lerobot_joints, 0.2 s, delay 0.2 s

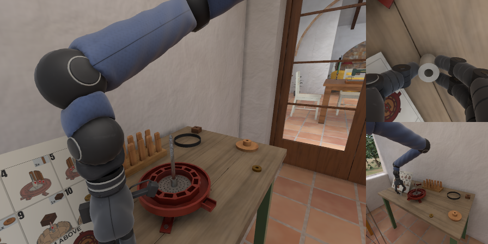R joints 73 26 -109 101 -67 -20 33, 631 -62 51, 0 0 -100, -65 76 0, 23, tips 0 -23 177, 15 21 178, -15 24 178. Torso joints 916. Base. Camera 427 132 418, 30 -90 -31, -95 -30 -5
{"j1.pos": 73.3, "j2.pos": 25.7, "j3.pos": -109.2, "j4.pos": 100.6, "j5.pos": -66.7, "j6.pos": -19.6, "j7.pos": 33.2, "grip.pos": 15, "thumb_x.pos": 0.0, "thumb_y.pos": -23.0, "thumb_z.pos": 177.4, "index_x.pos": 15.2, "index_y.pos": 20.7, "index_z.pos": 178.4, "middle_x.pos": -15.2, "middle_y.pos": 24.1, "middle_z.pos": 178.5, "t1.pos": 915.8, "forward.pos": 0.0, "left.pos": 0.0, "turn_left.pos": 0.0}

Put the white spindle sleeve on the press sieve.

{"j1.pos": 74.0, "j2.pos": 26.0, "j3.pos": -108.8, "j4.pos": 101.6, "j5.pos": -67.5, "j6.pos": -19.3, "j7.pos": 34.0, "grip.pos": 4, "thumb_x.pos": 0.0, "thumb_y.pos": -11.7, "thumb_z.pos": 173.2, "index_x.pos": 15.2, "index_y.pos": 16.5, "index_z.pos": 176.4, "middle_x.pos": -15.2, "middle_y.pos": 15.7, "middle_z.pos": 176.4, "t1.pos": 915.8, "forward.pos": 0.0, "left.pos": 0.0, "turn_left.pos": 0.0}
